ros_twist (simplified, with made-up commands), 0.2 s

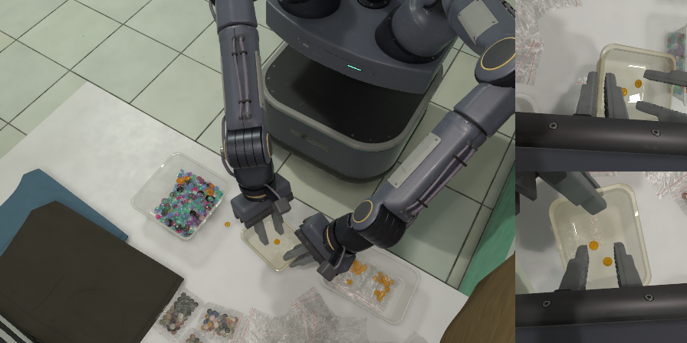R 644 117 103, 16 33 -93, 94 -34 4, 28. L 662 180 90, 32 -50 -80, -17 -86 48, 7. Camera 961 305 968, -42 -29 -86, -55 83 -1

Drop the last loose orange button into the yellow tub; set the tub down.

right_twist: {linear: {x: 0.002, y: -0.070, z: 0.105}, angular: {x: -0.19, y: 0.03, z: 0.25}}
right_gripper: {position: 0.028}
left_twist: {linear: {x: 0.000, y: 0.000, z: 0.000}, angular: {x: 0.00, y: 0.00, z: 0.00}}
left_gripper: {position: 0.005}
